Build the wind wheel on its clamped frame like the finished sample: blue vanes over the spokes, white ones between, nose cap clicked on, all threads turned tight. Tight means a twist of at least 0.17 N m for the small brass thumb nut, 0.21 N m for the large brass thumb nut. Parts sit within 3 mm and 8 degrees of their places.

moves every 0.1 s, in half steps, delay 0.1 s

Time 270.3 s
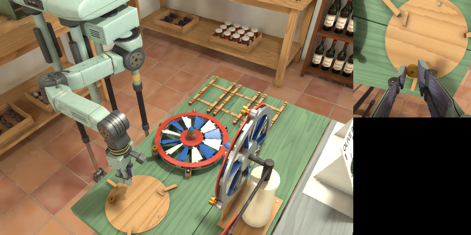C544 R451703398500600500471500404023e384655459

R607446531500396500500e560460468
R607468531502394499500e563466469
R605488530502396499500e563484469
R607500531502394499500
R610500532500392500500
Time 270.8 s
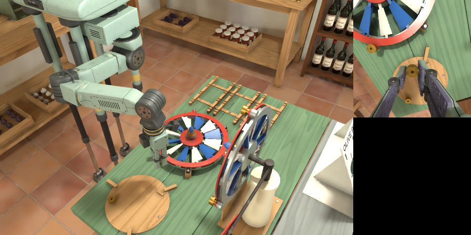C544 R479694405500600501559501419023e400647450

R607500531499394498500
R605500530499396498500
R607500531499396498500
R610500532500394500500
R608502533500394500500
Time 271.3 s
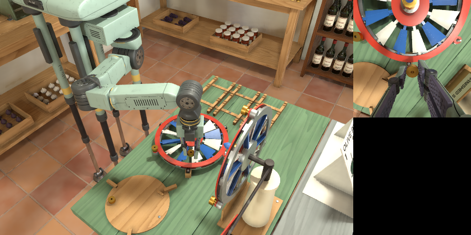C544 R509694414500600500600500509023e425650441

R607504531500394500500e589484493
R602512530499398498500e585486498
R599522529499402498500e583504499
R578536522499422498500
R556538516499444498500
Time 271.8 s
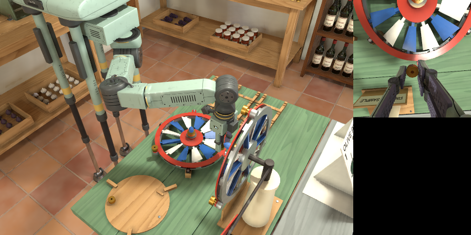C544 R533697421499600500562500578023e444649440

R530528509499468498500
R511516503500488500500
hold
R500502500
hold
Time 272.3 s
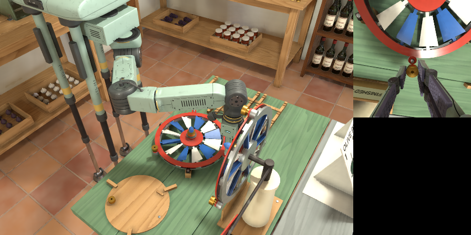C544 R538703423499600500545500589023e451653440

hold
R496500502
R493502504499500498500
R489504506
R488508504
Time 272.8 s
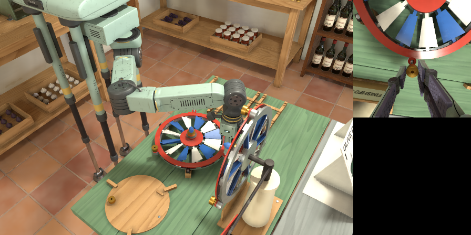C544 R537703424500600500545500589023e449653439

R490510503
R495510503
R496508502
R498508501
R500512500
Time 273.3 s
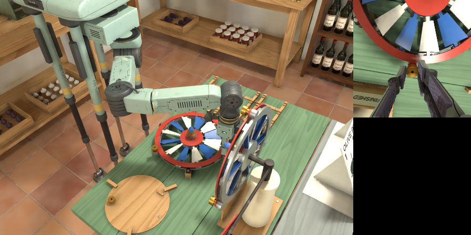C544 R536705424500600500545500589023e447654439

R500514500
R500512500
R500506500
hold
hold
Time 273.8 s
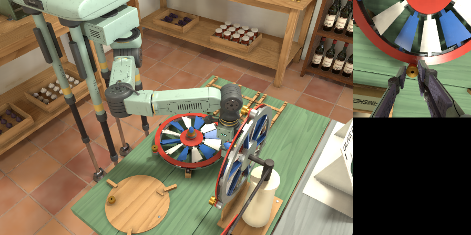C544 R536708424500600500545500589023e447655439

R498502501500534500500
R498502501500572500500
R499502503502604499500
R499502503502618499500
R499502503502624499500
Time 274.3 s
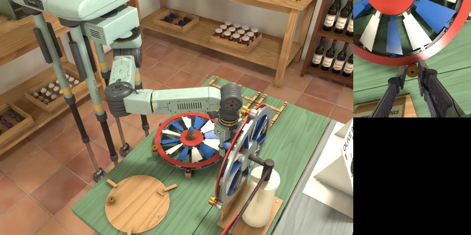C544 R536708424500600500589500545023e447654439

R501500502502628499500
R501500502502628499500
R501500502502630499500
R501500502502626499500
R501500502502628499500
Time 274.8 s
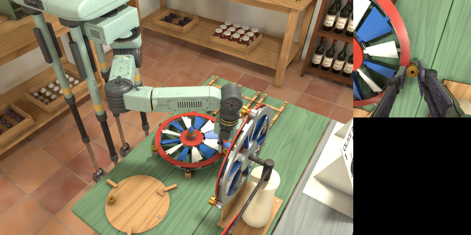C544 R536708424500600500578500438023e447650440

R501500502500626500500
R501500502500624500500
R501500502500628500500
R503500501500626500500
R502500499500628500500
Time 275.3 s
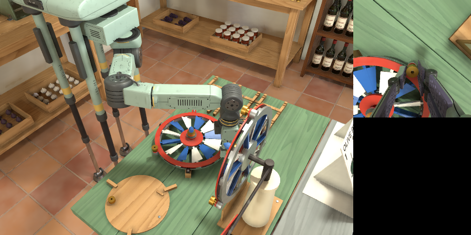C544 R536708424500600500478500402023e447646441

R500500500499626498500
R500500500499626498500
R500500500502626499500
R500500500502626499500
R500500500500626500500
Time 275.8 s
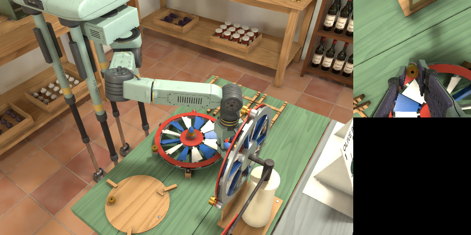C544 R536708424500600500406500466023e448641442

R500500500500626500500
R500500500500626500500e500488504
R500500500500614500500e498510496
R500500500500596500500
R500500500500568500500
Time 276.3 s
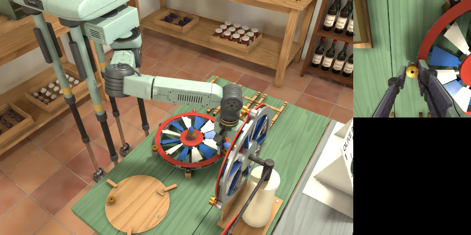C544 R536708424500600500424500565023e448638443

R498500501500544500510
R498500501500522500508
hold
hold
R502500499500494500500
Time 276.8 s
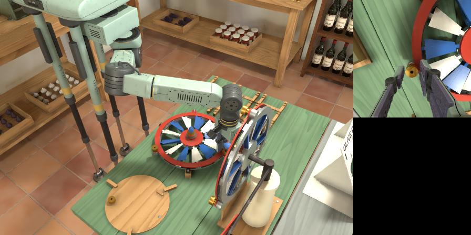C544 R536708424500600500446500584031e448637443

R502500499500464500500
R500500500500430500500
R498500501500402500500
R500500500500388500500
R500500500500382500500
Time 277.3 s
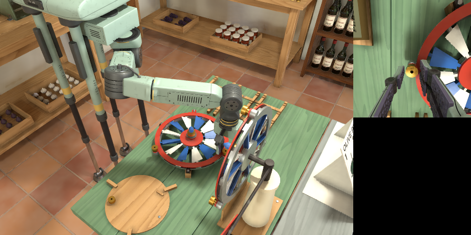C544 R536708424500600500411500545031e448639443

R500500500500378500500
R500500500500380500500
R500500500500378500500
R500502500500380500500
R500500500500382500500
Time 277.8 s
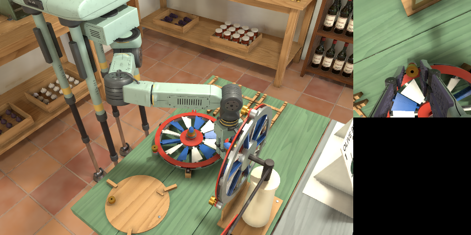C544 R536708424500600500424500435031e447646441

R500500500500378500500
R500500500498380501500
R500500500498378501500
R500500500500380500500
R500500500500380500500
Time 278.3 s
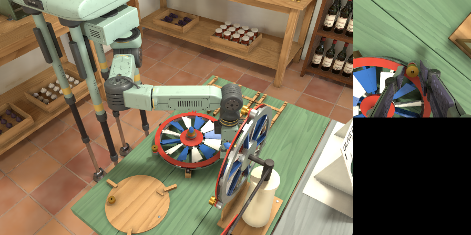C544 R536708424500600500520500402031e447650440

R500500500500378500500
R500500500500382500500
R500500500500380500500
R500500500500378500500
R500502500498380501500
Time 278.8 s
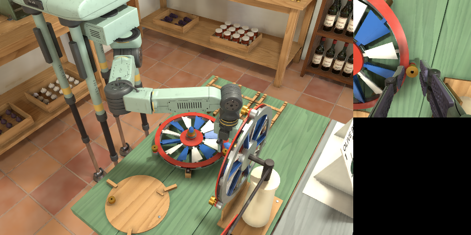C544 R536708424501600500596500472031e447653439

R500502500498380501500
R500500500498378501500
R500498500500378500500
R500500500500382500500
R500500500500402500500
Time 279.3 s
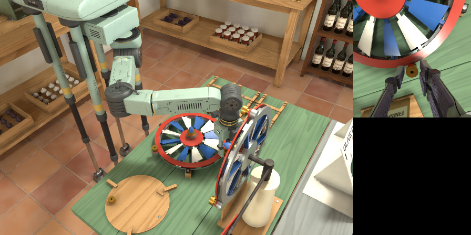C544 R536708424501600500578499562031e447655439

R500500500498430501482
R500500500498462501500
hold
hold
hold
